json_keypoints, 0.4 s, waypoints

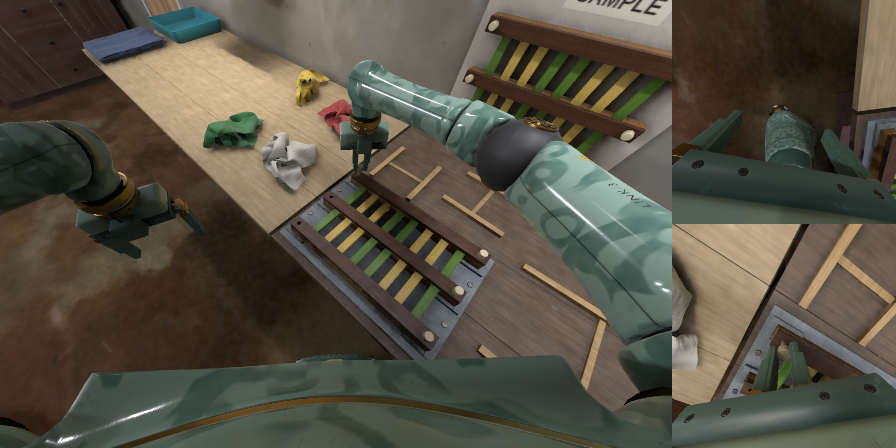R 618 -85 85, 1 -2 -100, -2 -100 2, 16. L 376 323 128, 0 0 -100, 39 -92 0, 110. Base. Camera 153 -2 518, 54 -2 -84, -3 -100 0
{"right": {"points": [617.8, -82.9, 204.8, 618.9, -66.6, 84.6, 618.0, -103.0, 85.2]}, "left": {"points": [376.0, 323.1, 247.7, 401.6, 263.6, 127.6, 350.8, 383.2, 127.8]}, "base": [0.0, 0.0, 0.000]}

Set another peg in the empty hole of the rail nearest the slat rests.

{"right": {"points": [617.9, -83.4, 198.4, 619.0, -75.4, 78.2, 618.5, -95.4, 78.6]}, "left": {"points": [375.9, 323.1, 247.8, 401.6, 263.5, 127.7, 350.7, 383.2, 127.9]}}
